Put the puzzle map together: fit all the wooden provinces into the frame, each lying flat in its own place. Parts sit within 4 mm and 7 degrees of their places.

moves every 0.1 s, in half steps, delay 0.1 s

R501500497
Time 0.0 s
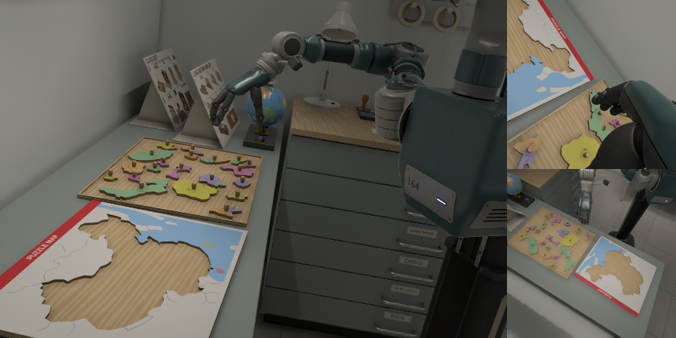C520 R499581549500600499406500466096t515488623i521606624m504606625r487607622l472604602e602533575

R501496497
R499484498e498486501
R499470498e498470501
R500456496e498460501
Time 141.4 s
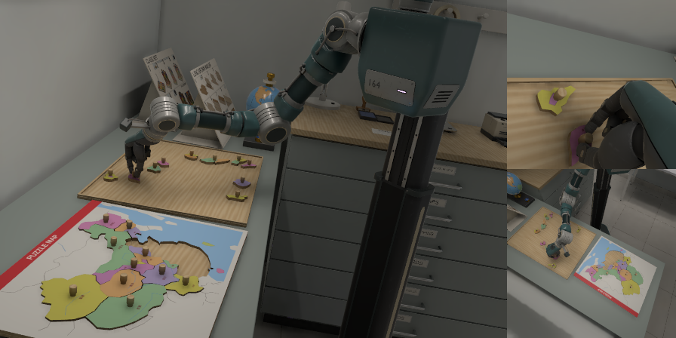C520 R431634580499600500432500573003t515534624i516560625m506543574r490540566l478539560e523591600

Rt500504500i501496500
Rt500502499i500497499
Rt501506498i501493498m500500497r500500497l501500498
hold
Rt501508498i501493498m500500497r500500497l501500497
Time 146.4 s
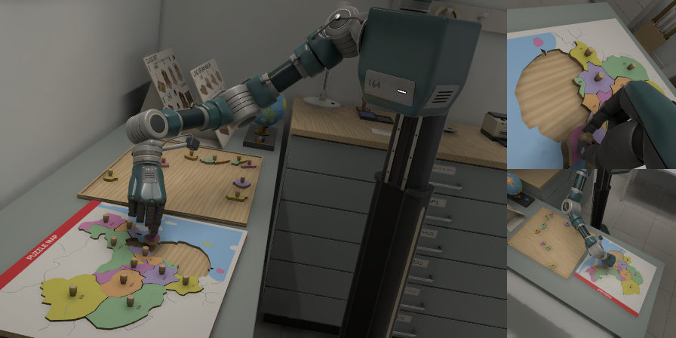C520 R462631490501600499529499404002t515535624i516558625m507545565r490541558l479541553e499578578

R504508499498500501500
R504506499
R505504503
R501502504
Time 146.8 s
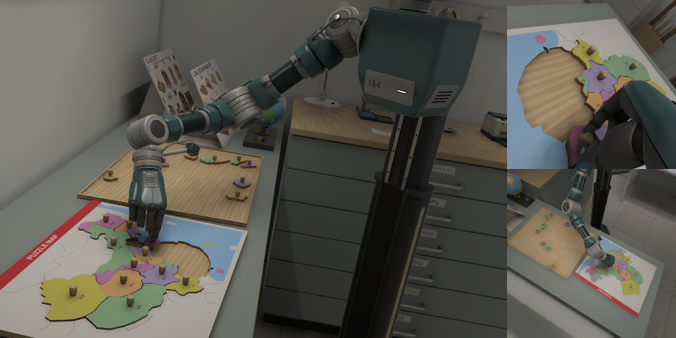C520 R462633490501600498529498404002t515535624i516558625m507545565r490541558l479541553e500579578

R499500503
R499500503500496500500
R503500501500494500500
R503502503500494500500
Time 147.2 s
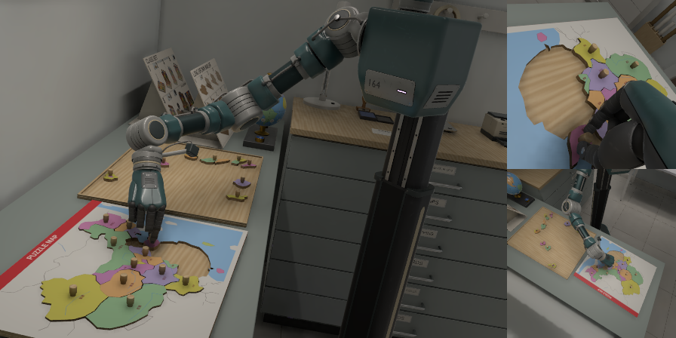C520 R461634491501600498531498405002t515535624i516558625m507545565r490541558l479541553e500579578

R502502506500496500500
hold
R501500502500498500500
R503500501
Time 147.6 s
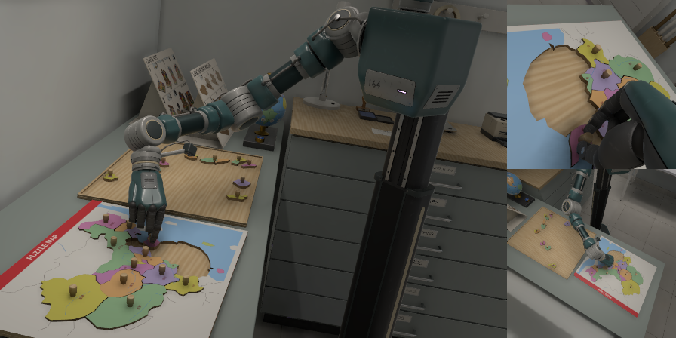C520 R461634491501600498533497406001t515535624i516558625m507545565r490541558l479541553e499578578

hold
Rt500505498i501495498r500501499
Rt500502500i500498500r500501500
R504498499t500499500i500501500r500499500
Rt500499500i500501500r500499500
R502496499t501498500i500502500
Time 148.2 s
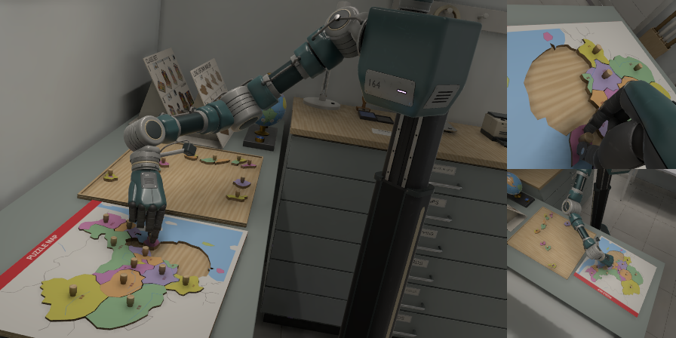C520 R461634491501600498534497406003t515534625i516559626m507545564r490541558l479541553e499578578

R502488499t500498500i499502500
R502478499t500496500i499504500m500500502r500500501l500500501
R503466501m500499505r500499504l500500503
R501456502i500503500m500500504
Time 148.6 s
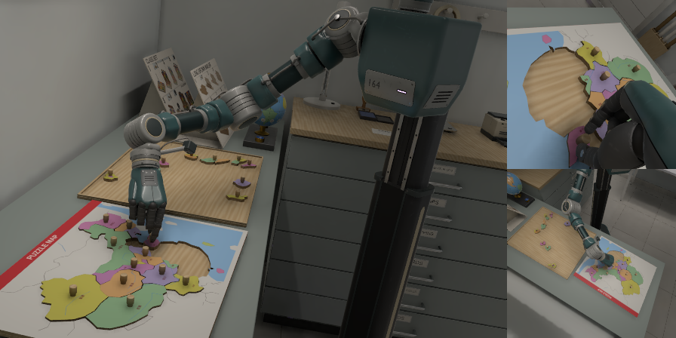C520 R461631491501600498534497406008t515531624i515562626m507545566r490541558l479541553e499577579

R495460512501504502500m499501504r500498503l501498505
R487470527501506502500m499501503r500500502
R473484555500508500500m500500502r500500502
R460494580500512500500m500500502r500500502l500500502
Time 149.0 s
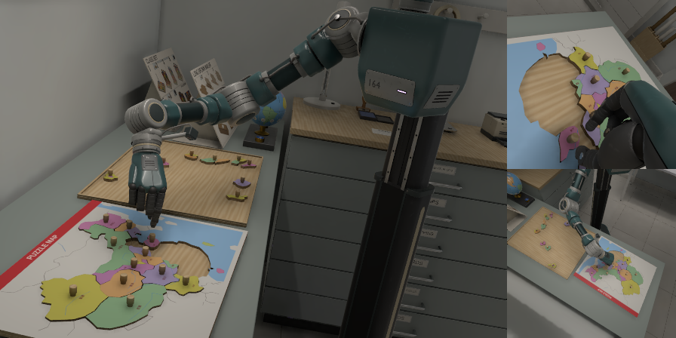C520 R459624495500600498531498405010t515529624i515565626m506545571r491539563l479539558e497575585

R449500600502518499500m500500502r500500502
R445500607502520499500
R443498612500520500500r499501501
R443498612501518502500m500499501r499501501
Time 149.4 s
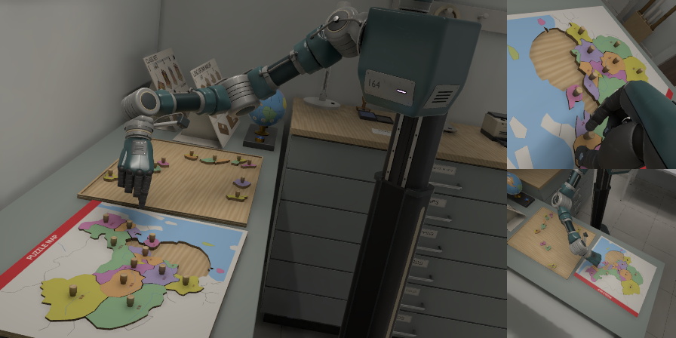C520 R447624517500600498518498402010t515529624i515565626m506545573r491540565l479539560e499571599

R443498612503518501500
R443500612503520501500m500499501r500500501
R443500612503520501500m500500501
R443498612500520500500
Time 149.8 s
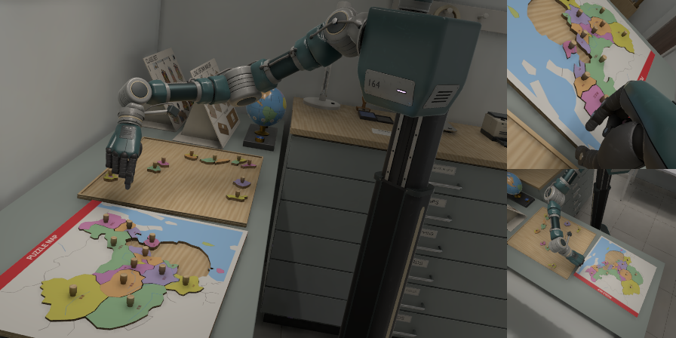C520 R434624542500600499504499400010t515529624i515565626m506543574r490540566l479539560e499566608

R443498612500520500500
R444498610503518501500
R451502597503516501500
R461508582503514501500
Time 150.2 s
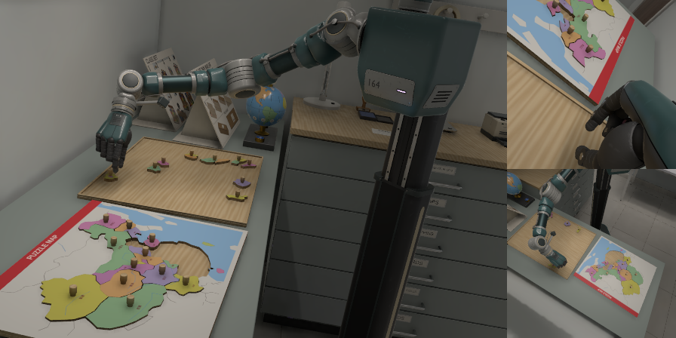C520 R421624566500600500489499401010t515529624i515565626m506544574r490540566l479539560e498562610

R474512556503510501500
R487512533501506502500
R496508514
R501500504
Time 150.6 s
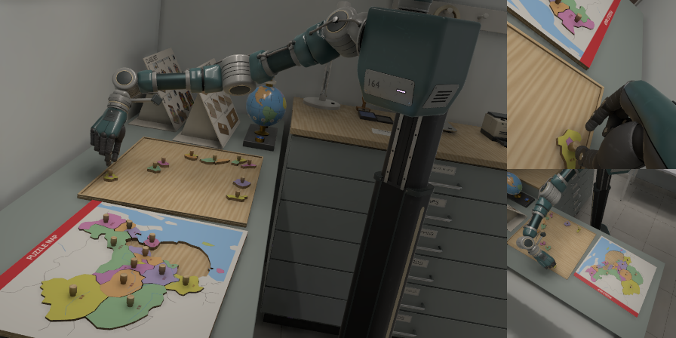C520 R415627577499600500483500401010t515529624i515565626m506544574r490540566l479539560e495561608

hold
hold
hold
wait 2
R506496500
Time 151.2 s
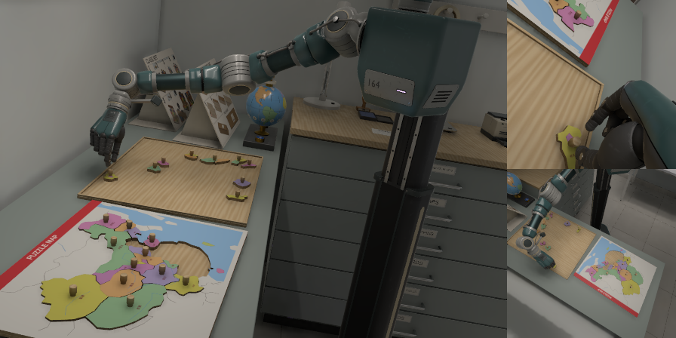C520 R415627577499600500483500401010t515529624i515565626m506544574r490540566l479539560e495561608

hold
hold
hold
R504510499499500498500
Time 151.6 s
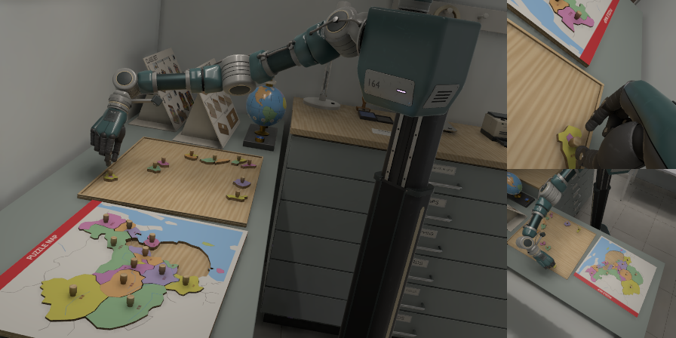C520 R415627577499600500483500401010t515529624i515565626m506544574r490540566l479539560e496561608

R503520497
R505528494
R505528496t500503500i500496500
R506520500t500505500i500494500
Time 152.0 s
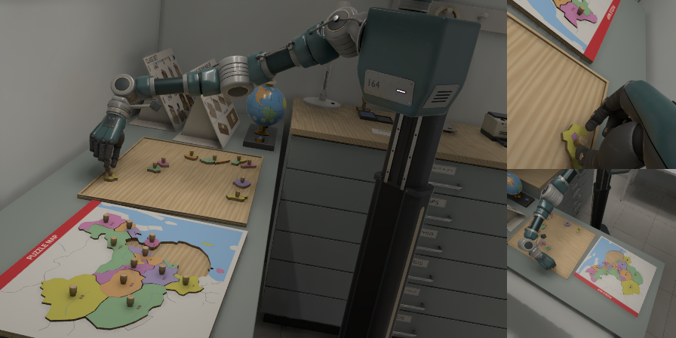C520 R415633577500600500483500401009t515530624i515564626m506544574r490540566l479539560e494562604

R506510500t500505500i500494500
Rt500505500i501493500
Rt500504500i501493500
Rt500503499i501495498
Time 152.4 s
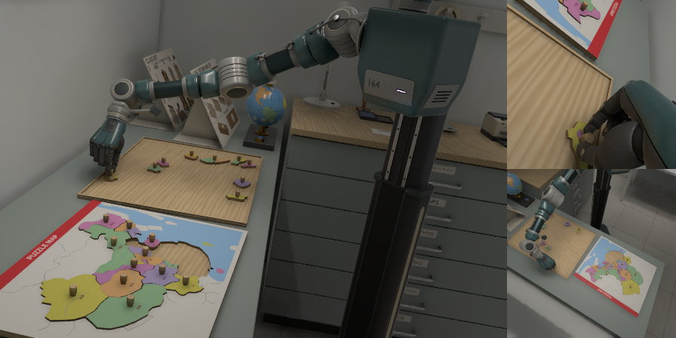C520 R415634577500600500483500401002t515534625i516558627m506544574r490540566l479539560e494563603

Rt500507497i501492496m500500497r500500497l500500497
Rt501508497
Rt501510498i501491498m500500497r500500497
R504492499t501509498m500500497r500500497l501501498
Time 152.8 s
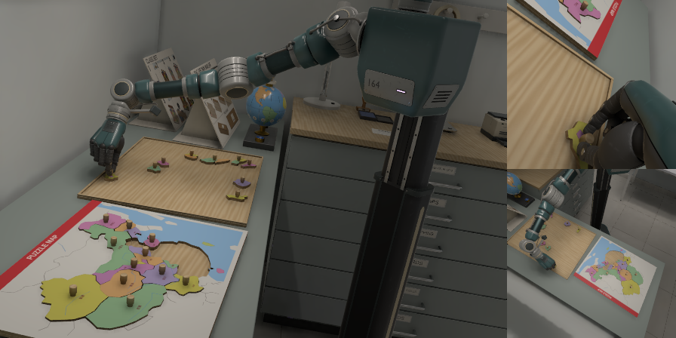C520 R415635577500600500483500401001t515534624i516558626m506544571r490540563l479540557e494563603

R504482499m500500497l501501498
R504468501m500500497r500500497l501501498
R506456500m500500497r500500497l500500498
R506454494500506500500
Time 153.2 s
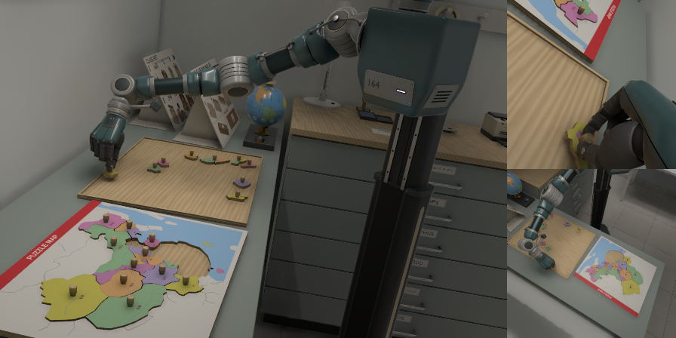C520 R415629577500600500483500401001t515535625i516558626m506544568r490540560l479541555e495562606

R510460484500514500500m500500497r500501498l500500498e511492534
R517472467500526500500
R526486448500540500500
R531496432500550500500
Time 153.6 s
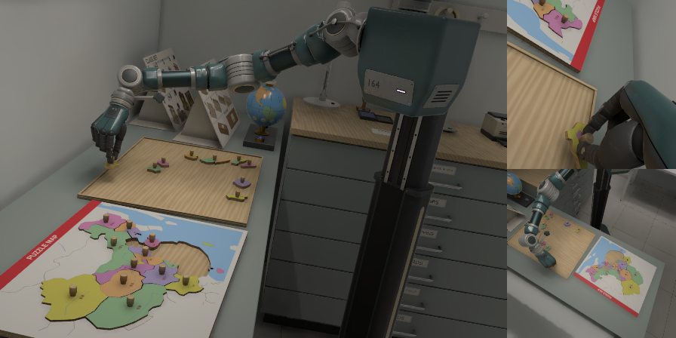C520 R418623570500600500465500406001t515535625i516558626m506544565r490541558l479541553e501561616

R535498424500556500500r500502499l500501499
R535498424500558500500e524512518
R536498422498558501500e519524500
R536500422498560501500e516536483
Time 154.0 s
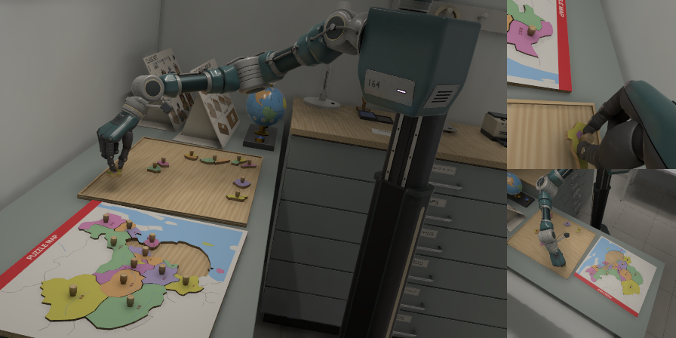C520 R425623554501600500430501428001t515535625i516558626m506544565r490542557l478541552e506564621

R538498419500564500500e515552460
R540500412500568500500e515572434
R538498408500570500500e514578412
R541500410500570500500
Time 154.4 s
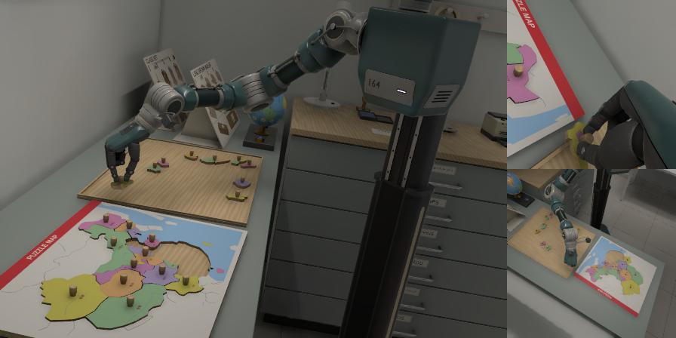C520 R433623535501600499405501469001t515535625i516558626m506544565r490543557l478542552e509577607

R541498410500572500500
R541500410502572499500
R543500409502570499500
R543500409502570499500
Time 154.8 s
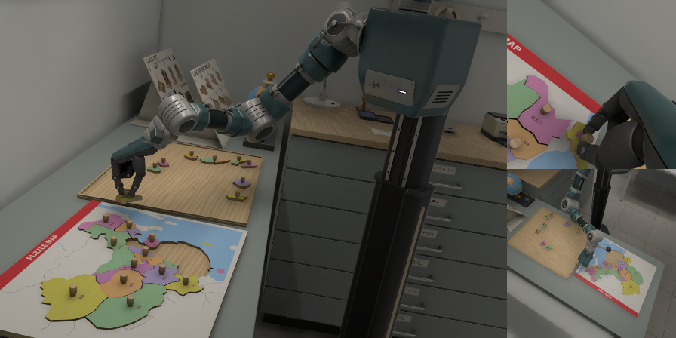C520 R442623515501600498402501521001t515535625i516558626m506544565r490543557l478542552e512589580

R543500409501570497500
R543500409503570497500
R541500416503564497500
R537500425502554499500
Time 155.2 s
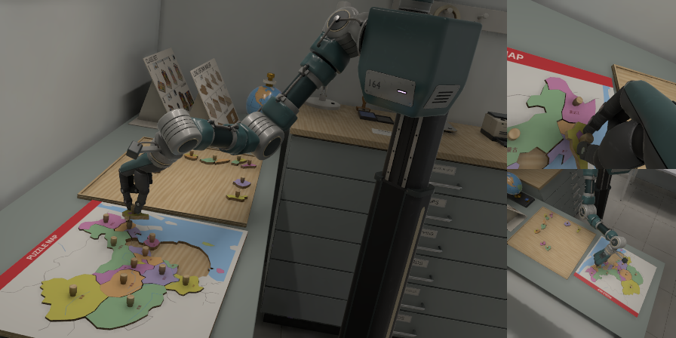C520 R450623496502600498425503566001t515535625i516558626m506544565r490543557l478542552e515587549

R528504447500540500500
R517508467500526500500
R510518484502512499500
R507526496
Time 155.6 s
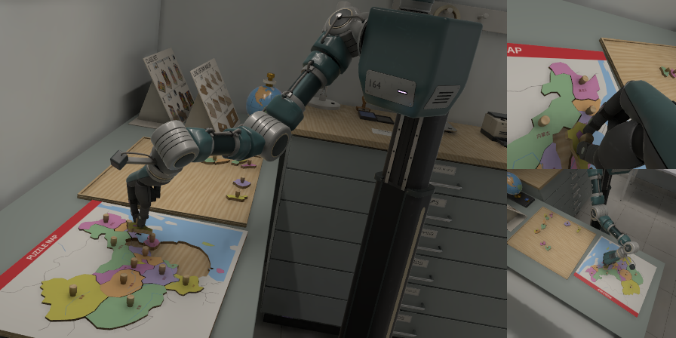C520 R454625488502600498441502581001t515535625i516558626m506544565r490543557l478542552e517583536

R504528501500500500500
R503522501
R502514499
hold
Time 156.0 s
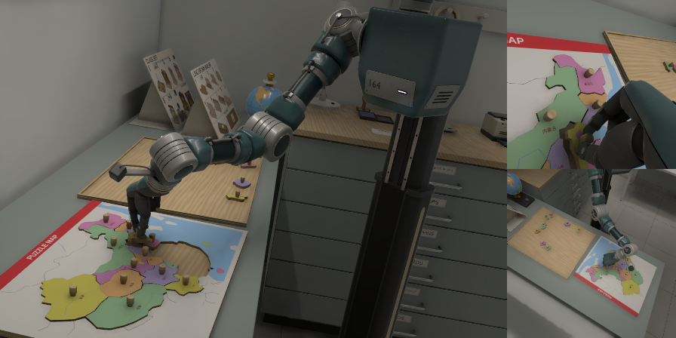C520 R454630488502600498441502581001t515535625i516558626m506544565r490543557l478542552e518583536

hold
hold
R500500500502500506500
R497504499502500508500
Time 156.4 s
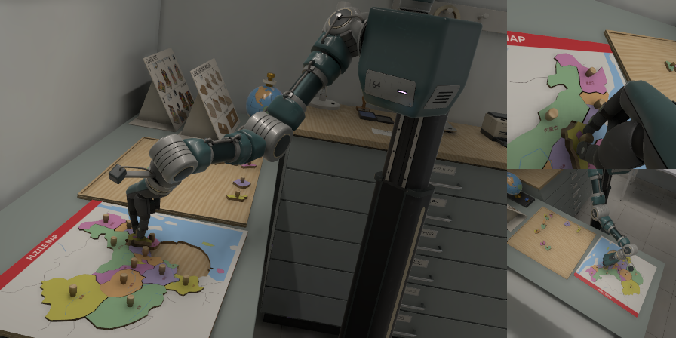C520 R453631488500600499441501581001t515535625i516558626m506544565r490543557l478542552e518583536

R502506499502500506500
R504506501
R503506501
R498504501
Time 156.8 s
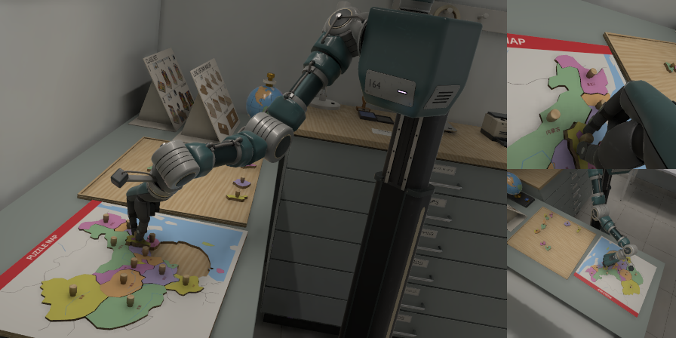C520 R453632488498600500441499581001t515535625i516558626m506544565r490543557l478542552e518583536

R499502498
R503500497
R504502499
R504504501
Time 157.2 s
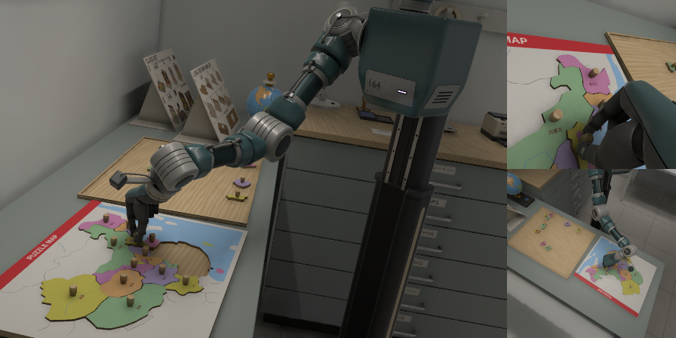C520 R453633487498600500441499581001t515535625i516558626m506544565r490543557l478542552e518583535

R503504501
R503504501
hold
hold
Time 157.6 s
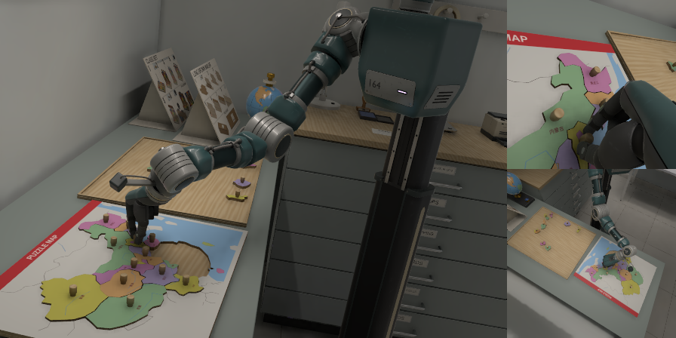C520 R453634487498600500441499581001t515535625i516557626m506544565r490543557l478542552e518583535

Rt502508498
hold
hold
hold
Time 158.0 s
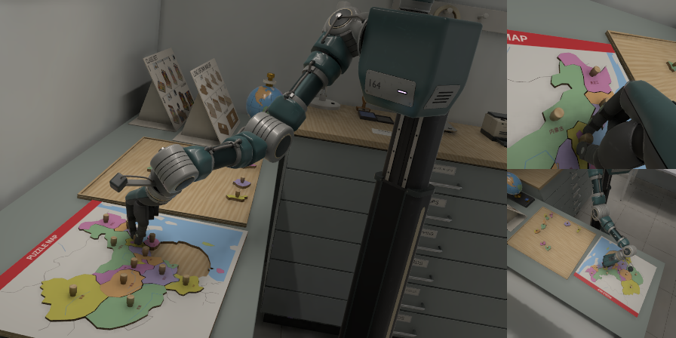C520 R453634487498600500441499581001t516534625i516557626m506544565r490543557l478542552e518583535

hold
R502500499
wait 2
Rt501504499i501495499
R503498501t499500500i500499500
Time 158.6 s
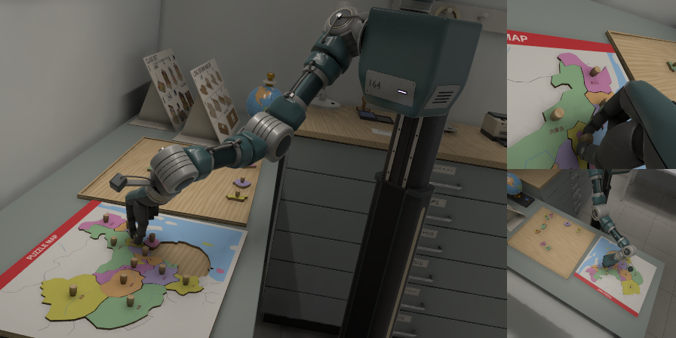C520 R453634487498600500441499581002t515534625i516558627m506544565r490543557l478542552e518583535

Rt500499500i500501500
R503496501t500498500i500502500
R502490499
R502480499t500497500i499503500
R502466499t500495500i499507499m500499503r500499502l500499501e489492504
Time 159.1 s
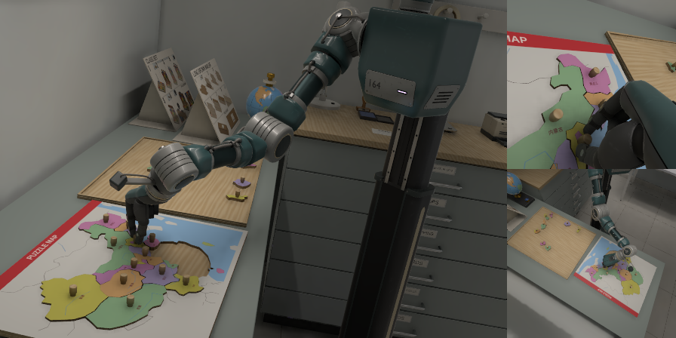C520 R453632487498600500441499581006t515531625i516560627m506544565r490543557l478542552e518583535

R503456503t500497500i499506499m500499505r500500504l500500503
R502460514500496500500i500504499m500500504r500499504l500498505
R505470530502490499500m500500502l500499503
R507484555502478499500m500500502r500500502
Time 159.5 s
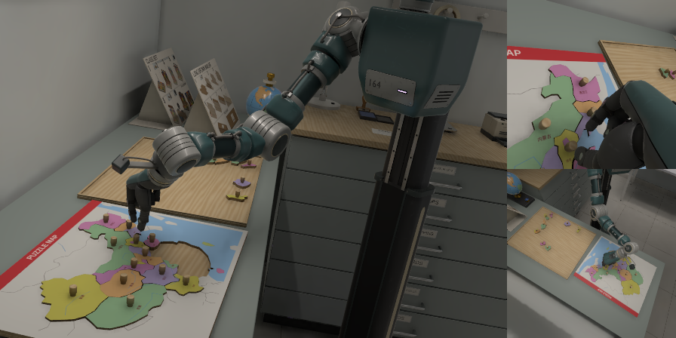C520 R453624490498600500438499579011t515528625i515565625m506543569r490541561l478540556e517584540

R507494577500468500500m500500502r500500502l501500502
R508500598500462500500m500500502
R511500608500458500500i500499500m500500502r499500502
R512500612500456500500t500501499m500500502r499500502l500500502e510518652
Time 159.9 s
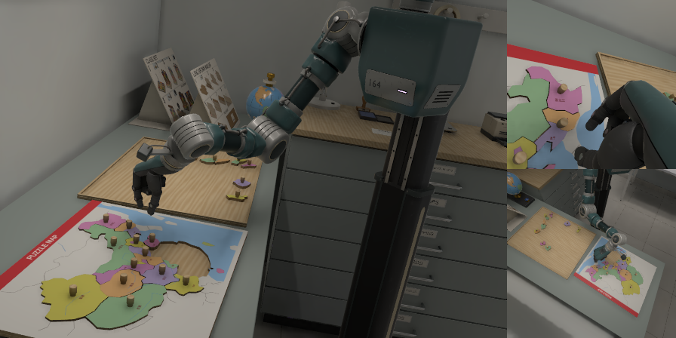C520 R454624510498600500419499559011t515528625i515565625m507543572r490541563l479540558e519593566

R514498613502456499500m500500502e511500656
R516498612502454499500r500499501
R518498612500454500500l500499500
R522498610500456500500r500499501
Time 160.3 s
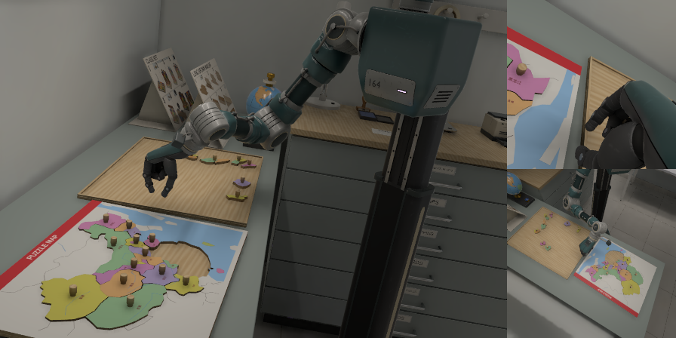C520 R458624535498600500404498528010t515529624i515565625m507543574r490541565l478539559e523590600

R524498610502456499500
R526498609501456497500l501500500
R530498608499456498500e546402634
R533500607499456498500e582424607
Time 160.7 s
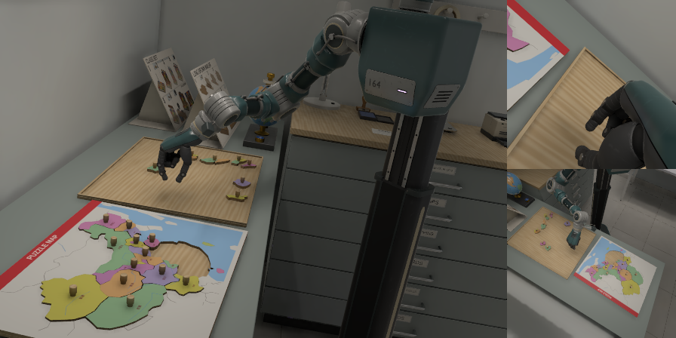C520 R463624559499600500400499495010t515529624i515565625m507543574r490540566l479539559e532573632

R538502610502456499500e609446579
R542500615502456499500e606434572
R545500616502456499500e597424562
R546500613502456499500e588426546
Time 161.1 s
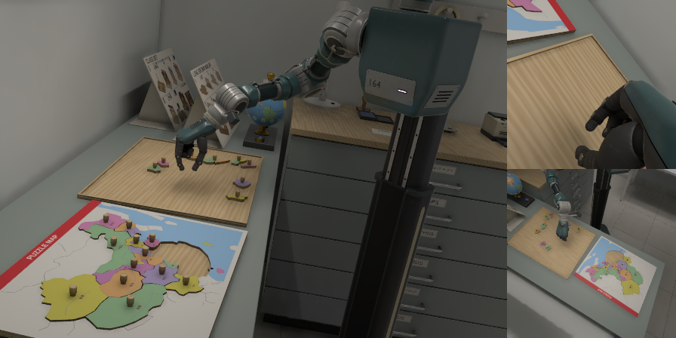C520 R472624583500600500407500463010t515529624i515565625m507543574r490540566l479539559e554559647

R547502611502456499500e576428535
R544500601500460500500e560440523
R543500589499464498500e559474507
R544500587501464497500e562506491
